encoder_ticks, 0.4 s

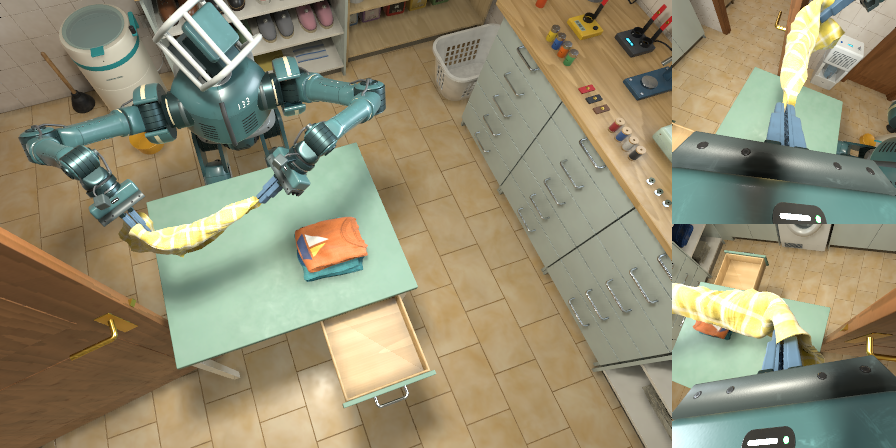R joints 134 54 -95 93 -71 79 13, 509 -233 1218, 57 32 -76, 50 -87 1, 3. L joints 122 39 -87 81 -44 69 -27, 499 63 1237, 20 -76 -61, -97 -25 0, 2. Torso joints 316. Base. Camera 1015 108 2184, -39 11 -92, 26 97 0
3569,2667,963,3103,1239,2942,2194,3,3434,2488,1060,2965,1544,2833,1744,2,316,0,0,2048

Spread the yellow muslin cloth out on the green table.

3596,2610,923,3035,1240,2993,2233,0,3424,2478,1050,2965,1531,2831,1740,5,316,0,0,2048
